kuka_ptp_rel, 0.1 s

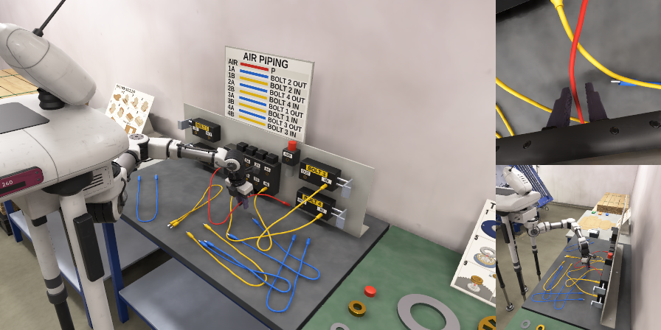R joints -46 92 94 105 -79 -78 -56, 786 -63 897, 25 -2 -97, -8 -100 0, 23. Torso joints 649. Base. Camera -150 -853 1705, 69 57 -46, 65 -76 4

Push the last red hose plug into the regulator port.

GRIP(0.0)
